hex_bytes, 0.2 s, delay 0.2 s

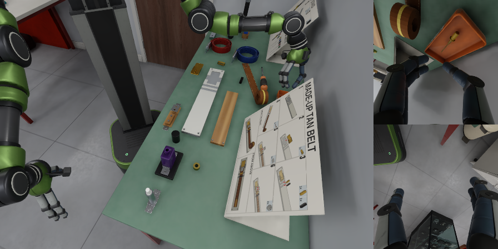R -405 601 200, 0 100 0, 33 0 -94, 126, tips 0 -75 146, 12 74 147, -12 74 147. L 435 533 627, -12 83 -55, 96 24 15, 27, tips 0 23 145, 12 -22 147, -12 -21 146. Base. Camera 1507, -1 79 61, 100 1 0

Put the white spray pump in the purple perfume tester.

8008008008008008000008008008008008008008008008007635C780482787A8E1C96800800800800800800800800800800800800
